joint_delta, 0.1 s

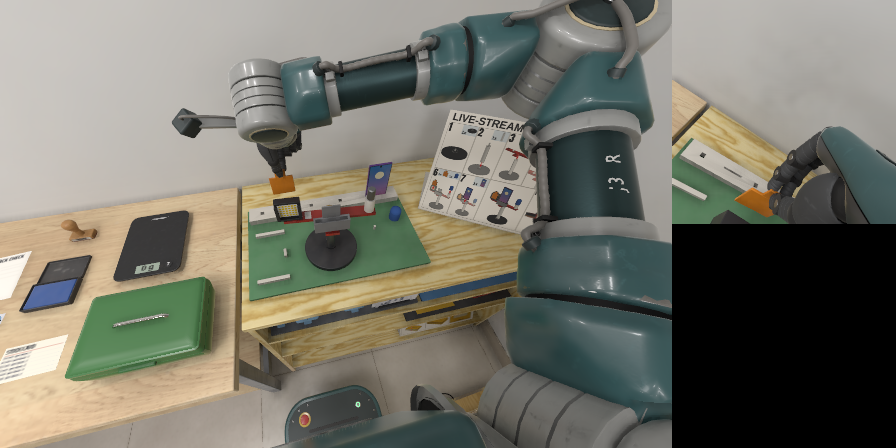R joints 113 28 -104 112 67 -78 92, 536 6 294, 4 0 -100, 100 -6 4, 0, tips 15 40 124, 23 53 125, 7 54 125, -10 41 58, -21 41 52. Torso joints 801. Base. Head -13 53. Camera 126 -19 634, 58 -13 -80, -22 -97 0

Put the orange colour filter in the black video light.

R518507513556513466541500t502516494i498491497m499492496r499501499l500500500 B500500500 E500500
